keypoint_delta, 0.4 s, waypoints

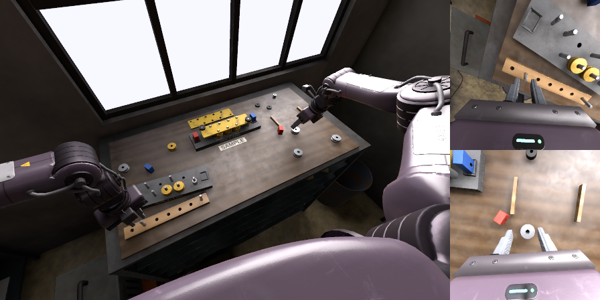R 339 586 612, -21 94 26, 80 1 60, 52. L -272 567 175, 0 100 -1, 70 1 71, 23. Base. Camera 660, 0 79 61, 100 0 0

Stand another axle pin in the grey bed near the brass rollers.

R507516503502501506504499503 L507505498499501502499501502 B500500500
